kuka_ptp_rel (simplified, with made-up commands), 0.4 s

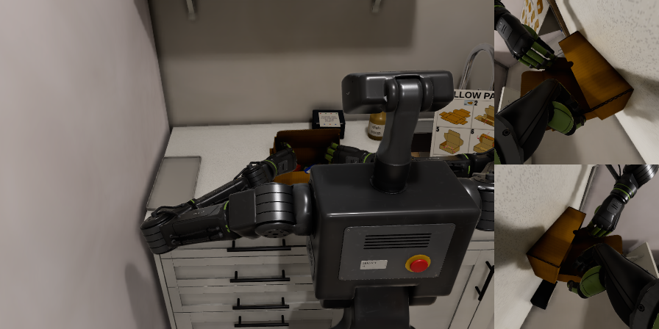R joints 70 40 -89 131 -1 -56 0, 481 -17 1019, 95 -4 -32, 4 100 0, 26, tips 15 26 124, 21 67 125, 4 67 125, -12 68 122, -28 70 110. L joints 29 61 -46 130 4 -30 -25, 509 175 1012, 97 11 -20, -11 99 1, 0, tips 15 -27 123, 20 -40 122, 4 -42 123, -12 -47 122, -28 -49 109. Torso joints 427. Base. Camera -603 257 1744, 82 2 -56, 0 -100 -4

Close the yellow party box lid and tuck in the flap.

R: PTP_REL {A1 3.63, A2 2.09, A3 -0.20, A4 5.33, A5 9.91, A6 -1.41, A7 0.79}
R: GRIP(25.8)
L: PTP_REL {A1 -0.22, A2 -0.14, A3 0.01, A4 -0.22, A5 -0.24, A6 0.19, A7 0.02}
SET_torso({t1 1.5})
